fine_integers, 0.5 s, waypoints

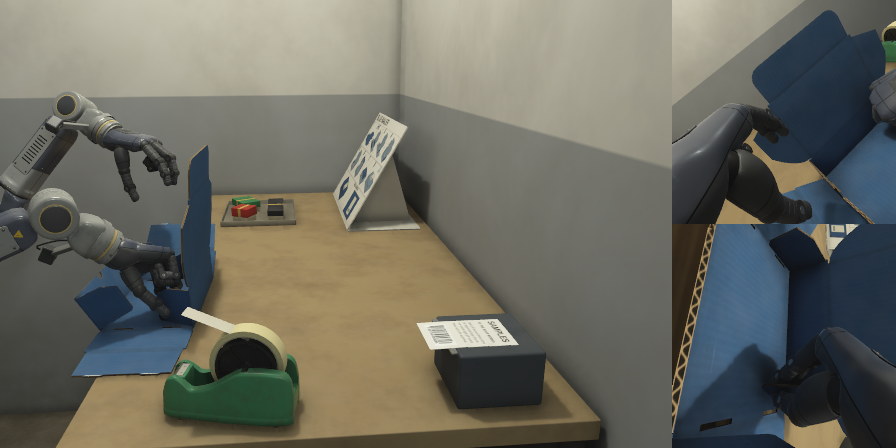R 563 -85 23, 44 -25 -86, 52 85 2, 0, tips 11 38 124, 23 49 125, 6 49 121, -10 42 56, -22 42 51. L 505 141 186, 34 -23 -91, -84 36 -41, 76, tips 15 -1 124, 24 -92 126, 6 -93 125, -10 -41 66, -21 -39 59. Base. Camera 768 -1007 422, 8 96 -27, 100 -9 -1
56319,-8480,2326,7237,25215,-1641,0,1073,3786,12358,2298,4870,12521,573,4908,12133,-1009,4246,5610,-2205,4235,5087,50523,14088,18630,-15899,24479,-5803,7646,1479,-99,12427,2379,-9234,12552,603,-9257,12541,-999,-4059,6574,-2141,-3885,5935,0,0,0

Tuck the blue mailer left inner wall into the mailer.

56273,-8692,-130,7212,25637,-1833,0,2118,8025,9857,1683,2709,11368,444,3358,11295,-1057,4196,5671,-2155,4194,5112,48664,19737,15506,-19864,25026,-7221,7614,1486,-110,12430,2362,-9181,12562,646,-9262,12550,-1016,-4082,6433,-2109,-3890,5914,51,2,0
